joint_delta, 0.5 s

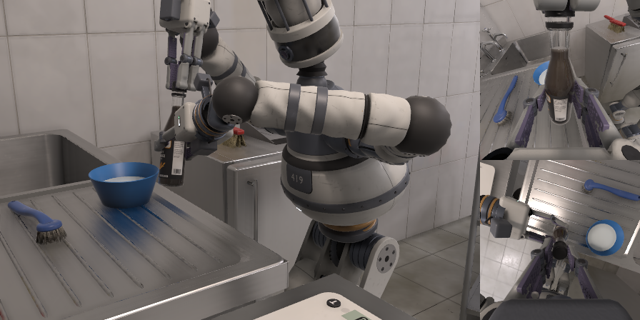R joints 148 -6 107 45 106 110 -137, 417 56 263, 22 16 -96, 31 -95 -9, 26. L joints 134 51 78 91 -22 -61 104, 442 80 149, -1 -88 -47, -97 12 -21, 45. Torso joints 399. Camera 855 912 379, -53 -80 -27, -83 56 -1

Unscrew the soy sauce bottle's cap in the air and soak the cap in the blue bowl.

R509490511474493515310474 L501500500501500501502490
